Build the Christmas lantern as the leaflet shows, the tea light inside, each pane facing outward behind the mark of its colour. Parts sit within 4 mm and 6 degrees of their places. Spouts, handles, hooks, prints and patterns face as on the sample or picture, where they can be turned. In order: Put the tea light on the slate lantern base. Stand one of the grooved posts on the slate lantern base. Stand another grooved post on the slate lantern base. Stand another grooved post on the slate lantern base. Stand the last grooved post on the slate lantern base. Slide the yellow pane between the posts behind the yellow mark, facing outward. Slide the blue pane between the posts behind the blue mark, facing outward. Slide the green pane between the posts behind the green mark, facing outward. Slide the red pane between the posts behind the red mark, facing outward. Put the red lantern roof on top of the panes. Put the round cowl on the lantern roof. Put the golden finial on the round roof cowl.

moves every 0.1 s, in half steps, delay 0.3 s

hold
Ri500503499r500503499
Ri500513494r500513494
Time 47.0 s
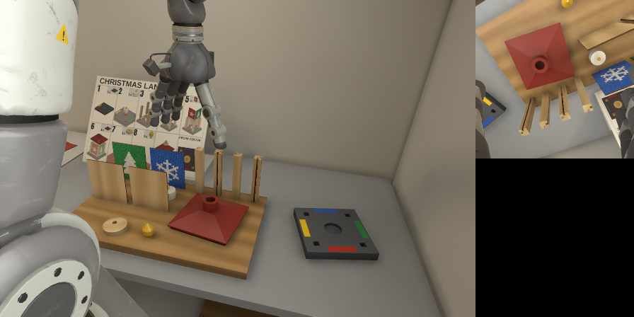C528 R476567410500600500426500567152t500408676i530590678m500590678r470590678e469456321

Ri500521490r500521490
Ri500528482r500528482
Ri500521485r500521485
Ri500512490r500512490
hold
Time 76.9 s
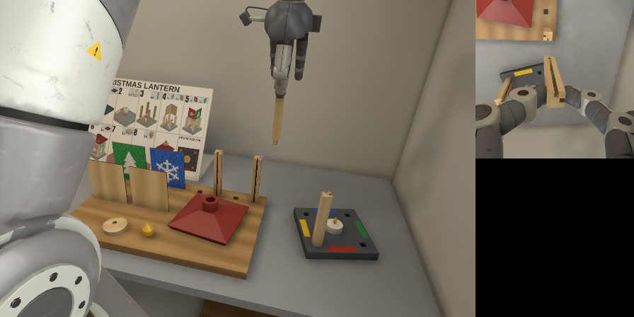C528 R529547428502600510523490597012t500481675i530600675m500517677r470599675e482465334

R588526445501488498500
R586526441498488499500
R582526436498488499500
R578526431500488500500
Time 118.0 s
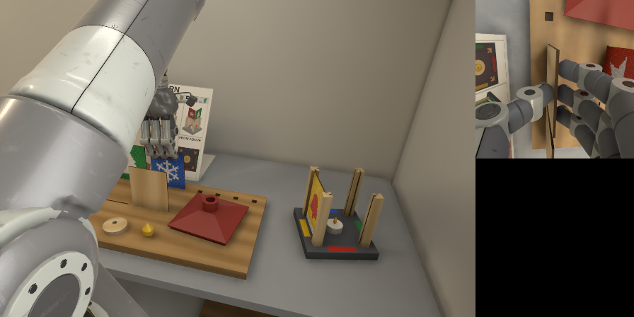C528 R454601447511598487476489404000t500487677i530511678m500510679r470510679e477498369

R517462496503512499500t500525487i500489495m500486494r500486494
R531466496506522499500i500488495m500486494
R543470492506532499500
R550474489506536499500
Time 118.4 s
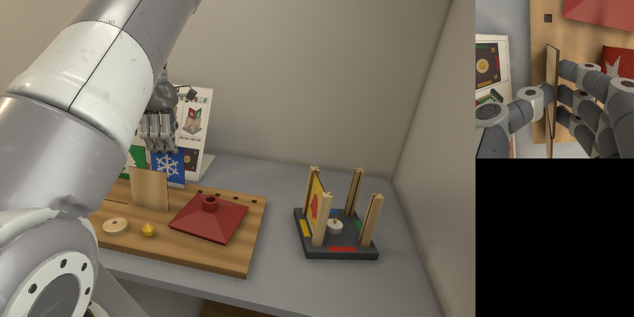C528 R454597446511598486475490404000t500488676i530510678m500509678r470509678e477495367

R550478489506536499500
R549478491506536499500
R550480489504536500500
R549480491504536500500
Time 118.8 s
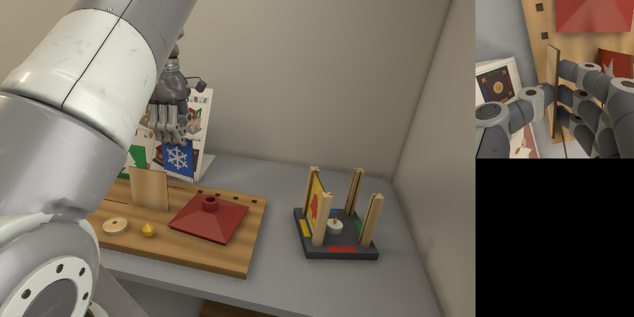C528 R462590445509599488457493410000t500489676i530510678m500509678r470509678e481489362

R550482492506536499500
R549482491506536499500
R548482488504536500500
R550480489504536500500
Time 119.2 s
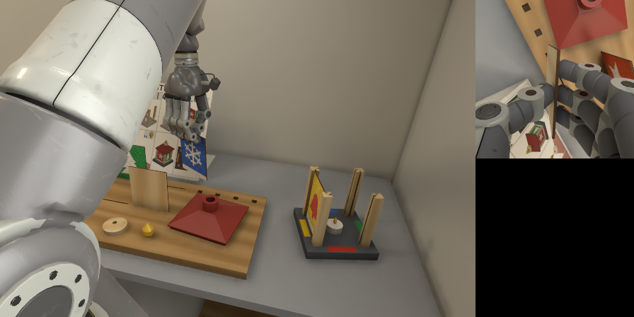C528 R474585443506599490431497427000t500489676i530510678m500509678r470509678e486485357

R549480491504536500500
R549482491504536500500
R550482489504534500500
R550482489503536502500
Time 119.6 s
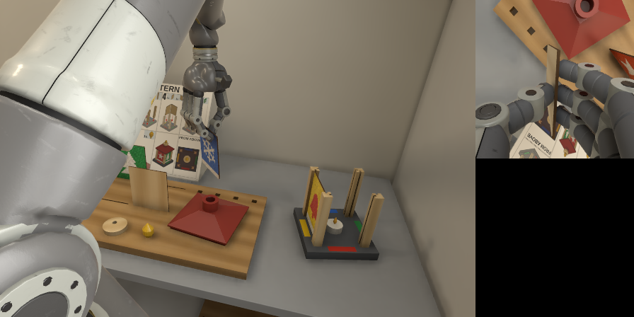C528 R485581441504600493414500449000t500489676i530510678m500509678r470509678e489481352

R549482491503536502500
R549480491502536501500
R550480489502536501500e518496483
R550482489503536502500
